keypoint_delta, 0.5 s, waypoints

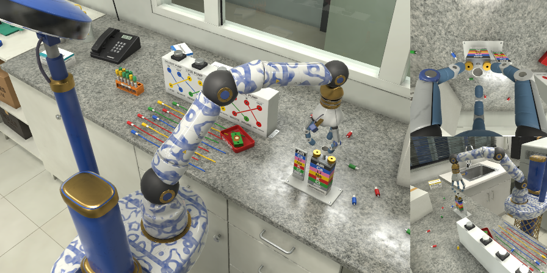R 329 918 1052, 1 100 1, -34 0 94, 55, tips 0 -37 146, 30 17 146, -30 19 146. Base. Camera 2036, -3 64 77, 100 5 0

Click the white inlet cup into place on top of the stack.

R445471433507500476490500522t500489500i511507500m489506500 B500500500
